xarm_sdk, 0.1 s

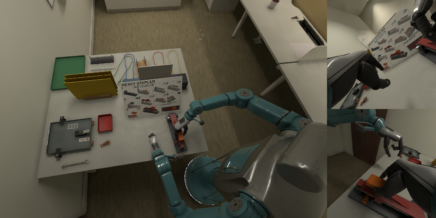R 450 97 975, -37 21 -91, 48 88 1, 17, tips 17 25 124, 16 68 125, 6 45 63. L 546 253 993, 40 -14 -91, -85 31 -42, 19, tips 15 -23 124, 16 -71 125, 6 -43 74. Base. Camera 362 402 1966, 27 -32 -91, -69 -72 5
right.set_servo_cartesian([450.0, 97.0, 974.9, 179.6, -25.1, 151.8])
right.set_gripper_position(152)
right.move_thumb(17.1, 24.5, 124.1)
right.move_index(15.7, 68.4, 124.8)
right.move_middle(6.4, 44.9, 62.5)
left.set_servo_cartesian([546.1, 253.4, 993.3, -154.9, 0.3, -110.1])
left.set_gripper_position(171)
left.move_thumb(15.1, -22.8, 124.1)
left.move_index(15.5, -71.0, 124.9)
left.move_middle(6.2, -43.2, 74.0)
base.move(0.0, 0.0, 0.0)

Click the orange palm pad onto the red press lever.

right.set_servo_cartesian([449.7, 96.2, 962.9, 179.9, -25.0, 151.6])
right.set_gripper_position(19)
right.move_thumb(19.6, 61.6, 109.1)
right.move_index(20.7, 33.0, 109.8)
right.move_middle(6.3, 45.0, 62.4)
left.set_servo_cartesian([546.9, 253.7, 992.6, -154.9, 0.3, -110.1])
left.set_gripper_position(169)
left.move_thumb(14.8, -22.3, 124.1)
left.move_index(15.4, -70.8, 124.9)
left.move_middle(6.1, -43.2, 73.8)
base.move(0.0, 0.2, 0.0)
